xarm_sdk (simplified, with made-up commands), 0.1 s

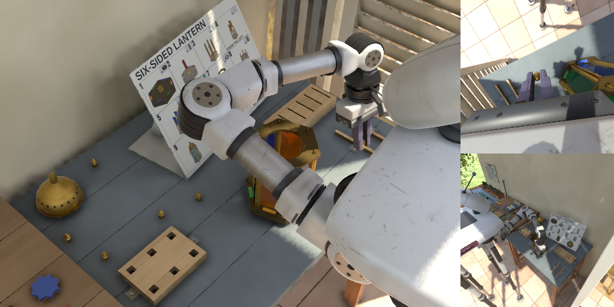R 404 -334 180, -20 5 -98, 29 96 -1, 13. Base. Camera 74 600 1123, 41 -56 -72, -80 -60 1
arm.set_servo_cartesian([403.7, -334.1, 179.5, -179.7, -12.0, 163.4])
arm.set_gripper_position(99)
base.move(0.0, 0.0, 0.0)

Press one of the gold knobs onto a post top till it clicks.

arm.set_servo_cartesian([446.7, -312.5, 202.0, -179.9, -12.1, 163.4])
arm.set_gripper_position(3)
